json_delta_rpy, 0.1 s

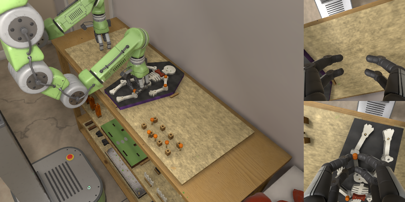R 463 -187 70, 0 0 -100, -21 98 0, 9, tips 18 -10 146, 18 15 146, -18 6 145, -18 -5 146. L 479 139 102, 0 0 -100, 29 96 1, 50, tips 19 33 132, 18 -33 132, -18 -33 132, -18 33 132. Base. Camera -20 -911 893, 42 55 -72, 80 -60 2

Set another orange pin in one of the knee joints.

{"right": {"position": {"x": -0.2, "y": 0.9, "z": -0.4}, "grip": 0.00, "thumb": {"thumb_x": 0.0, "thumb_y": -5.5, "thumb_z": 2.0}, "index": {"index_x": 0.0, "index_y": 8.1, "index_z": 3.0}, "middle": {"middle_x": 0.0, "middle_y": 7.1, "middle_z": 3.0}, "ring": {"ring_x": 0.0, "ring_y": -7.5, "ring_z": 3.5}}}
